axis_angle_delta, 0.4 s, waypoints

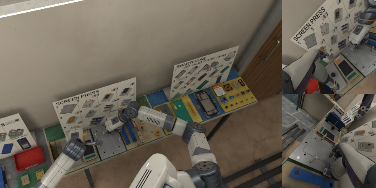R 523 -28 30, 0 4 -100, 9 100 4, 10, tips 18 29 107, 18 64 108, 7 44 74, -10 40 66, -21 39 59. L 479 149 173, 0 0 -100, -99 17 0, 96, tips 15 12 123, 21 -106 124, 4 -106 125, -13 -107 122, -28 -104 102. Base. Camera -12 158 1404, 44 -27 -86, -40 -91 8

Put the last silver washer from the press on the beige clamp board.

right position: -0.1 -0.1 -2.5; rotation: -0.37 0.16 -0.92 0.1; gripper: 1.1; thumb: 0.0 0.0 0.0; index: 0.0 0.0 0.0; middle: 0.0 0.0 0.0; ring: 0.0 0.0 0.0; little: 0.0 0.0 0.0
left position: 0.0 0.0 0.0
base: 0.0 0.0 0.0
